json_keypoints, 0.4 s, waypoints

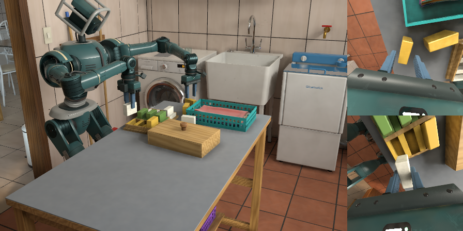R 390 -101 135, 0 -1 -100, 99 -13 0, 27. L 502 332 80, 0 0 -100, -32 -95 0, 45. Base. Camera 1373 -1424 693, -46 82 -35, 87 48 -1
{"right": {"points": [390.0, -100.1, 255.2, 366.5, -98.2, 135.2, 413.5, -104.6, 135.2]}, "left": {"points": [502.3, 331.9, 200.2, 491.4, 301.1, 80.2, 512.5, 363.1, 80.2]}, "base": [0.0, 0.0, 0.000]}

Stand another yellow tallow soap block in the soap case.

{"right": {"points": [413.7, 51.4, 256.8, 404.0, 50.5, 136.8, 424.1, 50.6, 136.8]}, "left": {"points": [501.6, 331.7, 177.0, 490.8, 300.8, 57.0, 511.9, 362.8, 57.0]}, "base": [-0.1, 0.1, 0.000]}
